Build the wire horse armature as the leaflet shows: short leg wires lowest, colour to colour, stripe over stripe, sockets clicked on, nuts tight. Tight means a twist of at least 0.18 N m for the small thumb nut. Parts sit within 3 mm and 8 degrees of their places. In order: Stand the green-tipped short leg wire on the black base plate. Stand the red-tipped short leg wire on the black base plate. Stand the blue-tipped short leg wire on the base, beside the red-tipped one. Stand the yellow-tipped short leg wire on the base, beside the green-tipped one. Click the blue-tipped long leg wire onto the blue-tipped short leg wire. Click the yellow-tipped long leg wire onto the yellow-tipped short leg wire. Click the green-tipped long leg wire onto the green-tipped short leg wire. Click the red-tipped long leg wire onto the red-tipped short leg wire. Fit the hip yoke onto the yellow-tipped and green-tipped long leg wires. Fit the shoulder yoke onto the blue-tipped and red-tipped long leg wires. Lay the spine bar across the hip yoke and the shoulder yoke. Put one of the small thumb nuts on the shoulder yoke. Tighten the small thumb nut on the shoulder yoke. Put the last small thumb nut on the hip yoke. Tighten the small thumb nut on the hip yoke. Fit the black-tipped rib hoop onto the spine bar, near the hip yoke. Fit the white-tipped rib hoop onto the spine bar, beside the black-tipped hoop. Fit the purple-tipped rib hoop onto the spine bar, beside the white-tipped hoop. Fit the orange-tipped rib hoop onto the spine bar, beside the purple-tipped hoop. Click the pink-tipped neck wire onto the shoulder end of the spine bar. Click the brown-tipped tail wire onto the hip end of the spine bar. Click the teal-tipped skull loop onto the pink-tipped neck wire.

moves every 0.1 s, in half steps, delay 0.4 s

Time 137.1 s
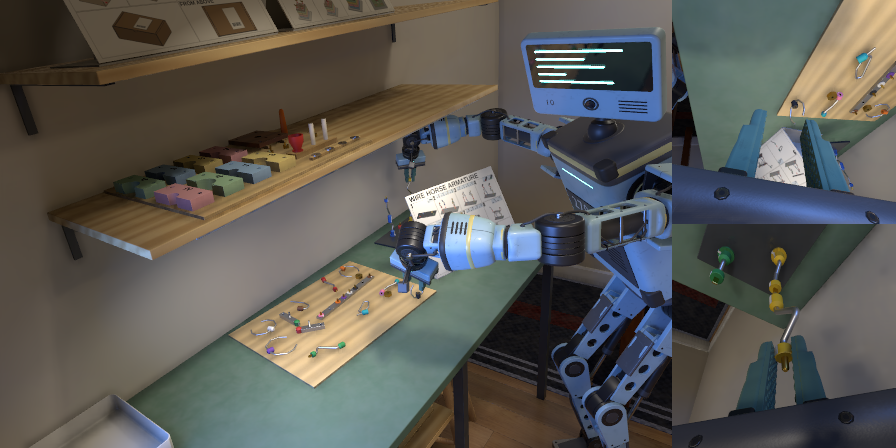C523 R556683756496594535401500486015e634624722 L533678544505585553421471554032e603628491

R500512500
R500512500
R497512500
R497510500
R500512500
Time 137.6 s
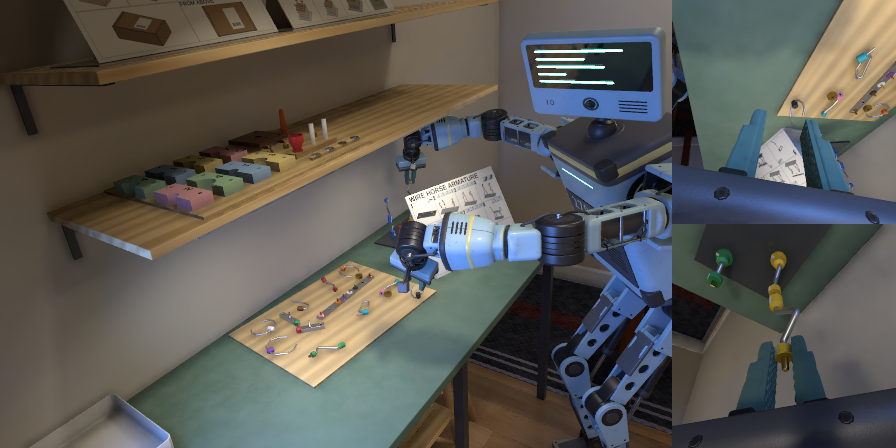C523 R556685756494594534401500484015e635625722 L533678544505585553421471554032e603628491

R500512500
R500514500
R500518500
R501524502
R497502503500500500500
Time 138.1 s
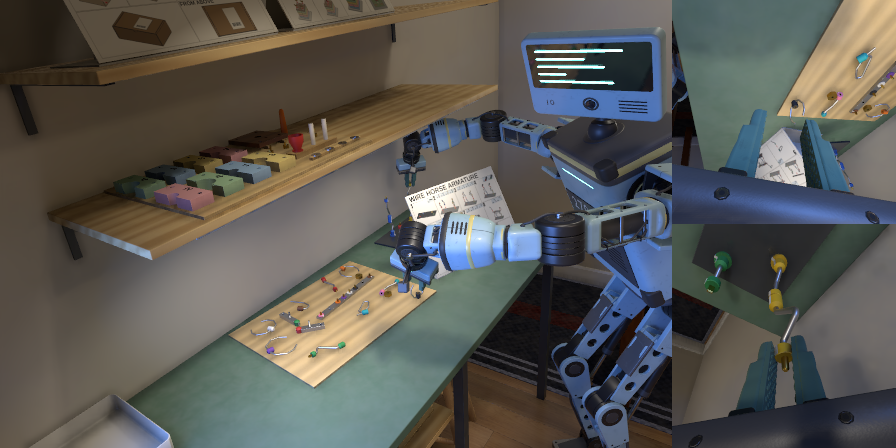C523 R556688756494594534401500484015e634626722 L533678544505585553421471554032e603628491

hold
hold
hold
hold
R497500500500500500517 L500502500500500500504
